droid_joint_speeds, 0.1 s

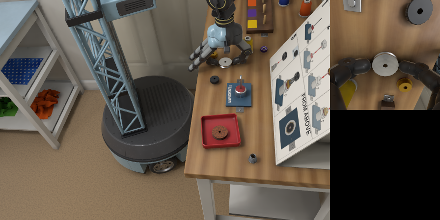R joints 59 32 5 128 -8 19 152, 348 -406 5, 0 0 -100, -95 33 0, 49, tips 0 -37 158, 30 124 158, 0 35 161, -30 122 159. Torso joints 524. Camera 74 -1185 767, 1 65 -76, 96 -22 -17

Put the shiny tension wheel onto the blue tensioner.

[-0.01, -0.03, 0.00, 0.01, 0.02, 0.02, -0.01, 0.68, 0.000, 0.000, 0.000, 0.000, 0.000, 0.000, 0.000, 0.000, 0.000, 0.000, 0.000, 0.000, 0.000]
